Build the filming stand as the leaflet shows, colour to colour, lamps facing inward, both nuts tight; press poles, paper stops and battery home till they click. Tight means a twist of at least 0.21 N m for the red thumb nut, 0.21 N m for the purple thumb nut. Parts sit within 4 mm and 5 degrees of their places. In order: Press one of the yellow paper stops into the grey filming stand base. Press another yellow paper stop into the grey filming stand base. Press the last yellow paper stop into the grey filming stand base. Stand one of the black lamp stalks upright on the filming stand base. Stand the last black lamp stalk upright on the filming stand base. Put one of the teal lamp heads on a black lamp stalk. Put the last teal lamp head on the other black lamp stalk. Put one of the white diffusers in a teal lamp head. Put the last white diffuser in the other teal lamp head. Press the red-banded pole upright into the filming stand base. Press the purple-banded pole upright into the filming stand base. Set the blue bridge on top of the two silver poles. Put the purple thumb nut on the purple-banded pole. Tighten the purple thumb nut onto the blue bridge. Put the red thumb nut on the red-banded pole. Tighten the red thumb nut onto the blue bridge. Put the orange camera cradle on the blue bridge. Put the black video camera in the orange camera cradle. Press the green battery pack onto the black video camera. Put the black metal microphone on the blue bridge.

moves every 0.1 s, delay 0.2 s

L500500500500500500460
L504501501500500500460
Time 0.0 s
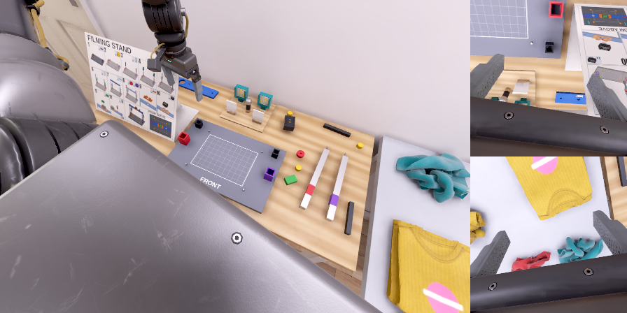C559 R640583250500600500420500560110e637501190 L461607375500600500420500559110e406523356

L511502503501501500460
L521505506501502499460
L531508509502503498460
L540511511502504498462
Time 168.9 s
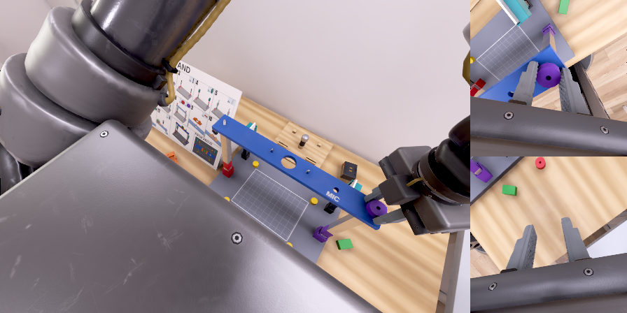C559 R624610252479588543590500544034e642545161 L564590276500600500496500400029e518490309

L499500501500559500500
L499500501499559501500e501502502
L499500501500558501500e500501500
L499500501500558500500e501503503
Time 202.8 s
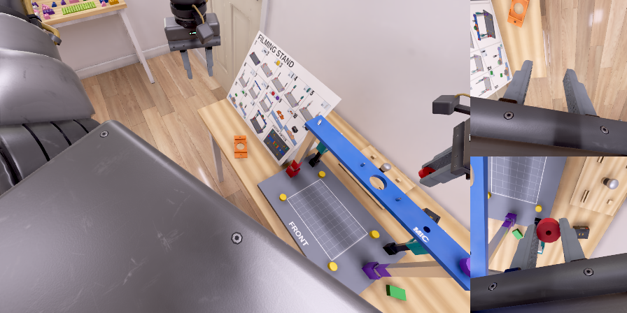C559 R599592295500600500551500586028e627504242 L478583363500600500402500479042e419501352

R468487523500479500500
R467490524500479501500
R466493524501479501500
R466495523500479500500
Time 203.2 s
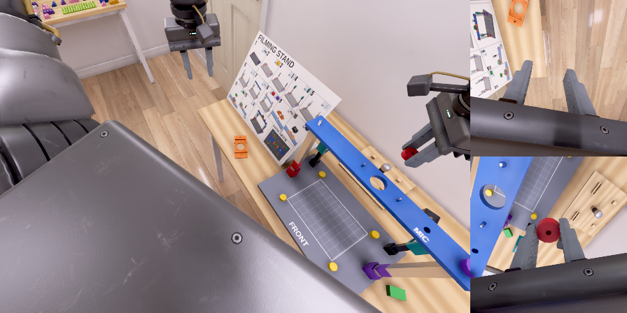C559 R585585304500600500522500598028e615497252 L478584363500600500402500479042e419501352

R467496523500480500500
R466497524500480500500
R466498524501479500500
R466499524501479500500
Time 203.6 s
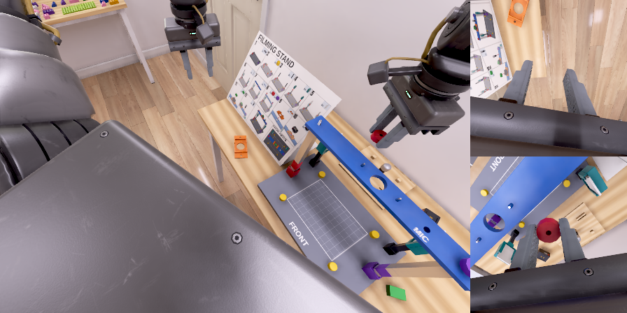C559 R572584314500600499493501600028e603496262 L478584363500600500402500479042e419501352

R466499523500480501500
R468500522500481501500
R473501519501483500500
R479501515501486500500
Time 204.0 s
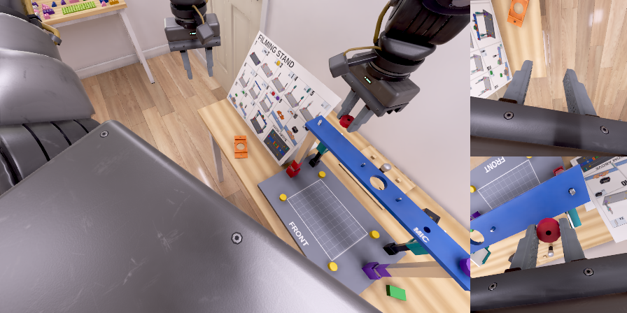C559 R558583323499600499465500594028e589496271 L478584363500600500402500479042e419501352

R485501510500491500500
R491501506500495500500
hold
hold
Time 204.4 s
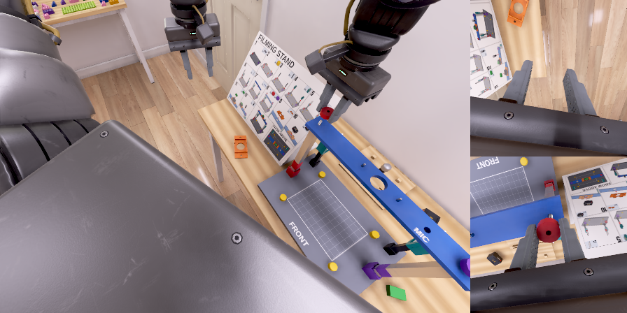C559 R551584328500600500452500588028e581497274 L478584363500600500402500479042e419501352

hold
R500500500
hold
R500502500500499500500
R501505499
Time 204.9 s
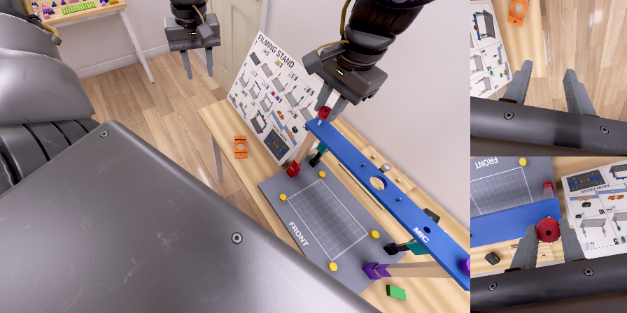C559 R551584328500600500451500587028e581497274 L478584363500600500402500479042e419501352

R501506499
R501506500
R501506500
R500506500
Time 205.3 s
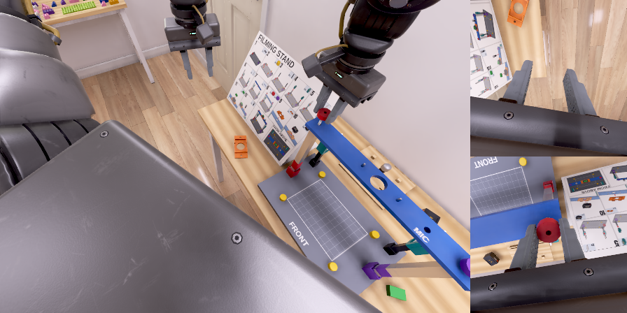C559 R551585328500600500451500587028e582498275 L478584363500600500402500479042e419501352

R500506499
R500506499
R500506500
R500505500
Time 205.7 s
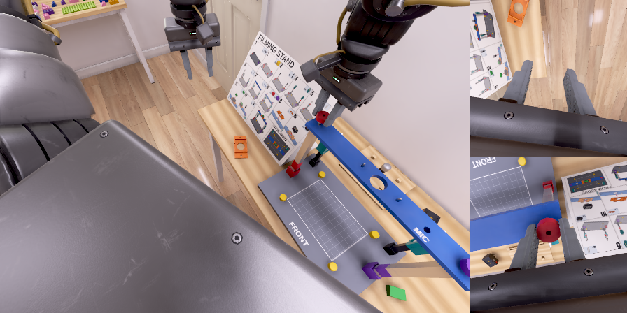C559 R551588328500600500451500587028e582499275 L478584363500600500402500479042e419501352

R500505500
R500503500
R500503500
hold
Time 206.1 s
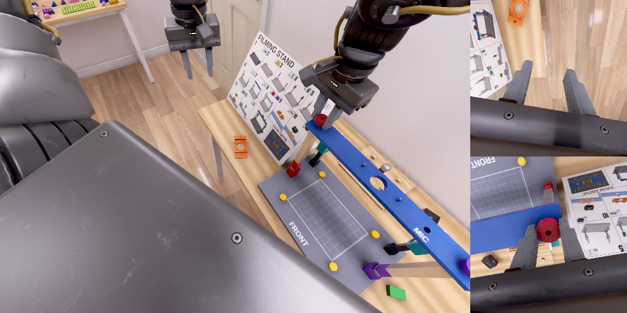C559 R551590328500600500451500587028e582500276 L478584363500600500402500479042e419501352

hold
R500500500
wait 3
R500502500500511500505
R500503500500524500500
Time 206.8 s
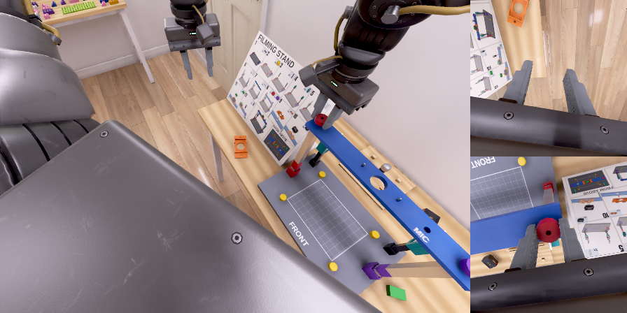C559 R551590328500600500451500587028e582500276 L478584363500600500402500479042e419501352

R500503500500540500500
R500503500500550500500
R500503500500556500500
R500503500500557500500e504508503
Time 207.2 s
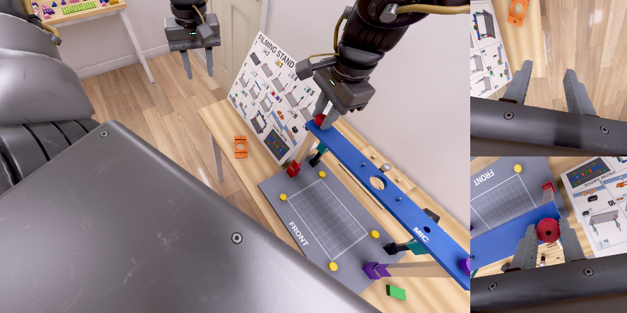C559 R551590329500600500488500599028e584504278 L478584363500600500402500479042e419501352

R500503500500558500500e502504501
R500503500500558500500e500500500
R500503500500559500500
R500503500500555500500e501502501
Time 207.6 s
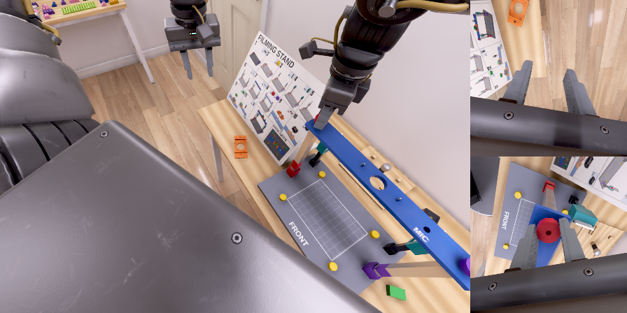C559 R551590329500600500553500585028e585505278 L478584363500600500402500479042e419501352

R500503500500542500500
R500503500500529500500
R500503500500522500500e500500500
R500503500500520500500e498496499
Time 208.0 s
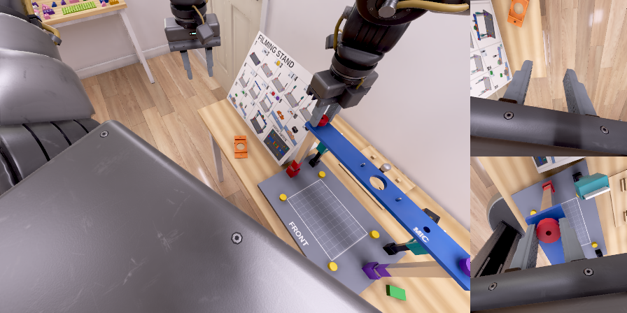C559 R551590329500600500596500527028e585506278 L478584363500600500402500479042e419501352

R500503500500519500500
R500503500499522500500
R500503500499534501500e501503501
R500503499500547501500e501501500
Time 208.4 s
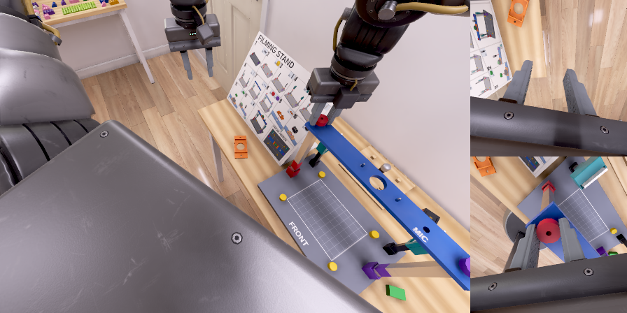C559 R551591329500600500600500495027e585506278 L478584363500600500402500479042e419501353

R500503499500555500500e500499499
R500503500500558500500
R500503500500558500500e500502501
R500503500500558500500e500501500
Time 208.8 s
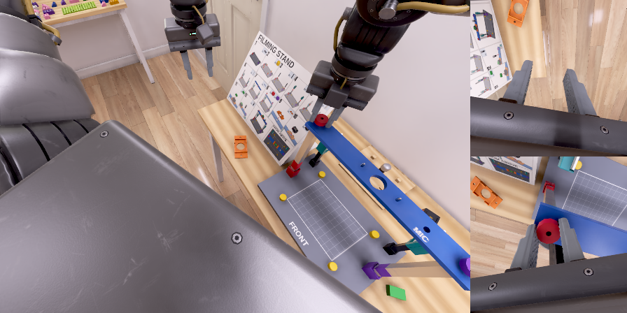C559 R551590329500600500577500436027e585505278 L478584363500600500402500479042e419501352

R500503500500558500500e499499500
R500503500500559500500e502503501
R500503500500558501500e501502501
R500503500500557501500e500500500
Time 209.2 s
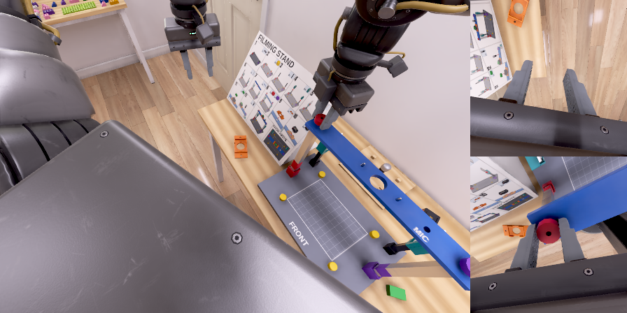C559 R551590329500600500517500402027e585505278 L478584363500600500402500479042e419501352

R500503500500558500500e500502501
R500503500500559500500e501502501
R500503500500558500500e502504501
R500503500500555500500e501502501
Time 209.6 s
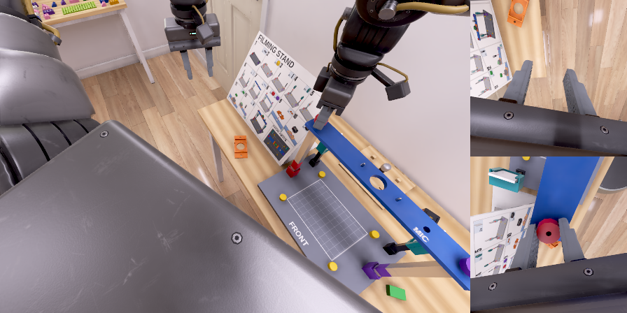C559 R551590329500600500433500426027e585505278 L478584363500600500402500479042e419501353

R500503500500547500500e500501500
R500503500500535500500
R500503500500520500500
hold
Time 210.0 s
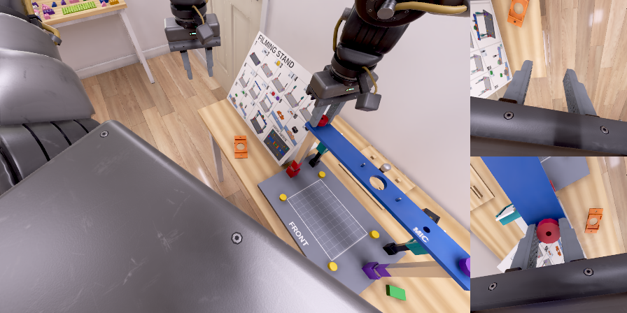C559 R551591328500600500402500480027e585506278 L478584363500600500402500479042e419501352

hold
hold
R500500500
hold
hold
